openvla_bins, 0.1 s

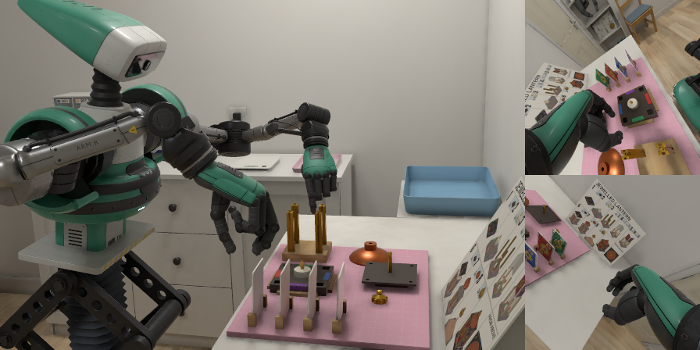R -28 104 936, 4 97 24, 100 -4 0, 24, tips 15 27 124, 23 66 125, 6 66 125, -10 40 66, -22 39 60. L 117 70 1454, 5 97 24, 1 -24 97, 17, tips 15 -24 124, 15 -69 125, 6 -43 74, -10 -40 66, -21 -39 60. Base. Camera 585, -4 -97 -24

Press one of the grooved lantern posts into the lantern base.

128 128 128 128 128 128 64 128 128 128 128 128 128 128 128 128 128 128 128 128 128 128 132 125 139 128 141 131 48 128 128 128 128 128 128 128 128 128 128 128 128 128 128 128 128 128 128
